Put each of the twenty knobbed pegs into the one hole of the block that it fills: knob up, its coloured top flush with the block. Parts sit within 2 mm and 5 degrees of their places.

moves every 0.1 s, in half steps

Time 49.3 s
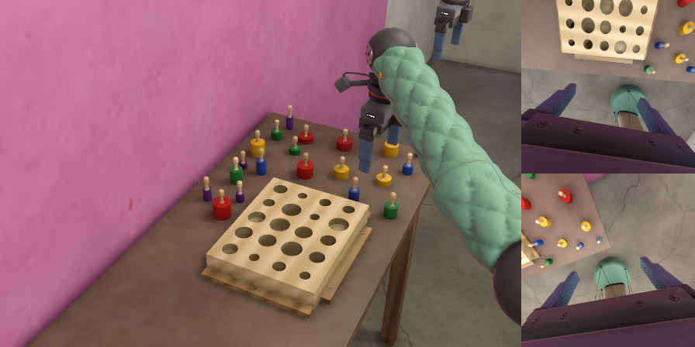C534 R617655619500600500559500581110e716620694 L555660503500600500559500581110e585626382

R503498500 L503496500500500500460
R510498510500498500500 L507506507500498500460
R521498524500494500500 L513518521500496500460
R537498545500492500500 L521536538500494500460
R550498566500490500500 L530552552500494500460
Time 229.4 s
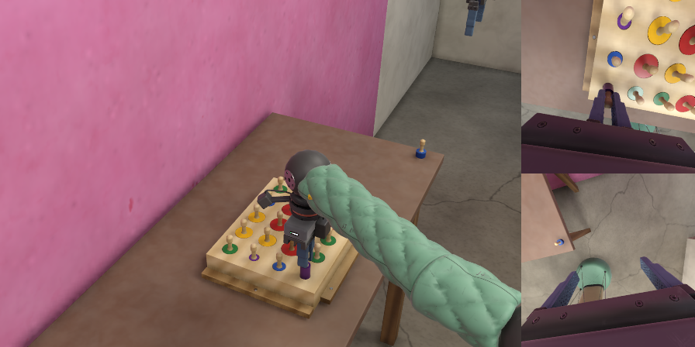C534 R645655658500600500547500588110e760631702 L519710481500600500547500588013e588647375

L503522500
L503522500
L503522500
L503516500
L503508500
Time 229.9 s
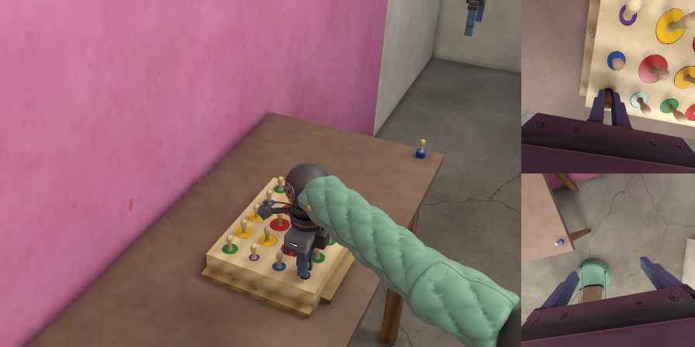C534 R645655658500600500547500588110e760631702 L519716481500600500547500588013e588647375

L503500500
hold
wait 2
L503496500500500500521
hold
hold
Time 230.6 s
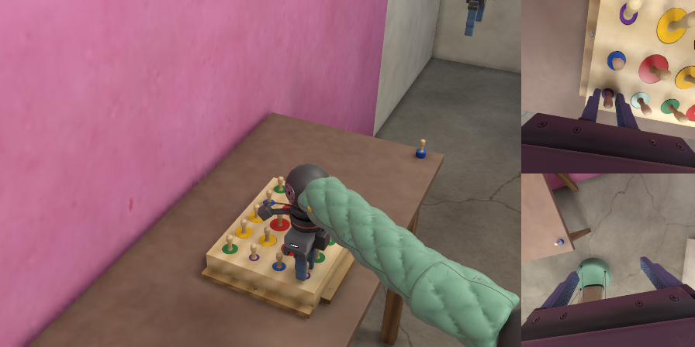C534 R645655658500600500547500588110e760631702 L519716480500600500547500588034e588648375

hold
L501494501
L501476501
L504452501
L509424508e492480511
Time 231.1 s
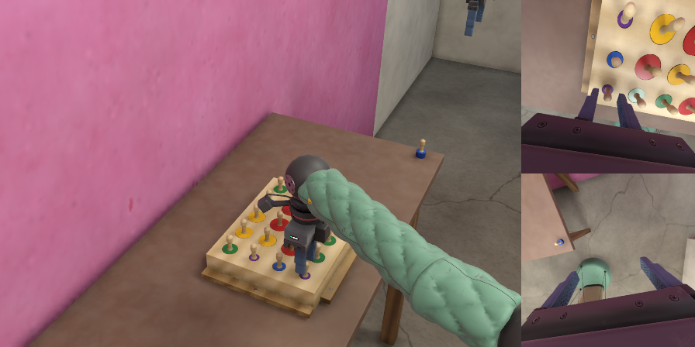C534 R645655658500600500547500588110e760631702 L519710481500600500547500588034e588647375

L518412521e486472517
L537432551
L554468576
L561492589
L564504592e455464557
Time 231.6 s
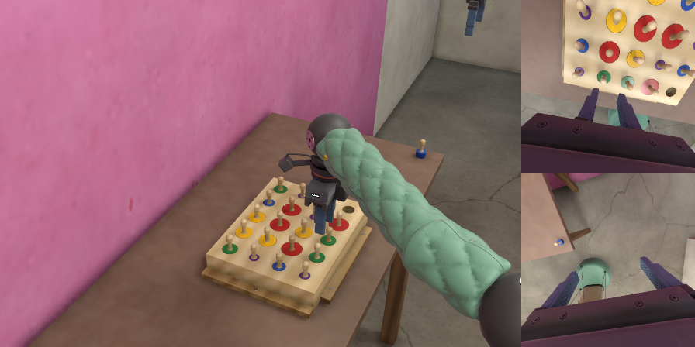C534 R645655658500600500547500588110e760631702 L531699498500600500547500588034e582641381

L565508590e454462564
L567506592e454462567
L567504592e452466574
L564504592e452468577
L565506593e451468589
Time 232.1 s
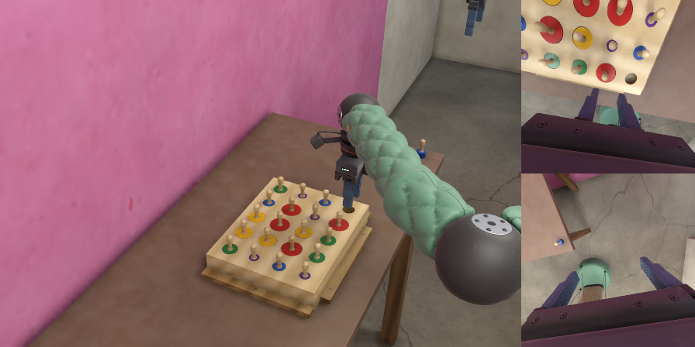C534 R645655658500600500547500588110e760631702 L547701521500600500547501588034e571631398

L565506590e454468592
L565506593e455470596
L564506592e458472602
L564506589e461478605
L564506589e465478609
